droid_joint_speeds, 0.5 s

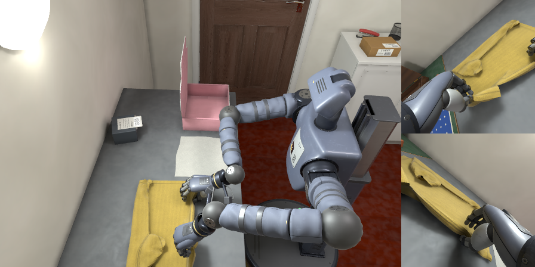R joints 81 -8 -93 92 24 -93 94, 519 176 822, 34 3 -94, 94 8 34, 28, tips 16 26 124, 21 69 125, 4 69 125, -12 68 122, -28 70 109. L joints -12 130 0 109 110 -41 30, 487 405 915, -16 -2 -99, -98 -8 16, 0, tips 15 -46 122, 21 -58 126, 4 -52 123, -12 -51 122, -27 -53 109. Torso joints 534. Base. Camera 412 864 1879, 7 -71 -70, -99 -11 1

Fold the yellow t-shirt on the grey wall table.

[-0.01, 0.13, 0.00, 0.13, -0.02, 0.00, -0.01, 0.97, 0.003, 0.036, -0.010, 0.000, -0.017, -0.004, 0.000, -0.011, -0.003, 0.000, -0.009, 0.000, 0.001, -0.007, 0.000, 0.00, 0.00, 0.00, 0.00, 0.00, 0.00, 0.00, 1.00, 0.000, 0.000, 0.000, 0.000, 0.000, 0.000, 0.000, 0.000, 0.000, 0.000, 0.000, 0.000, 0.000, 0.000, 0.000, 0.000, 0.000, 0.000, 0.000]
